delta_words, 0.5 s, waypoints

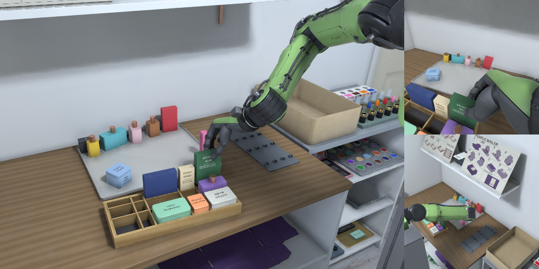R 38 531 867, -37 92 -16, -43 -2 90, 15, tips 15 33 125, 21 64 126, 4 63 125, -10 40 66. Base. Camera 662, 1 48 88, 100 -2 0

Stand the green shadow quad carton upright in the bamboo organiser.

R down 11 away 1 tipaway 0 close 15t499511497i500495499m500494497r500500500 B500500500
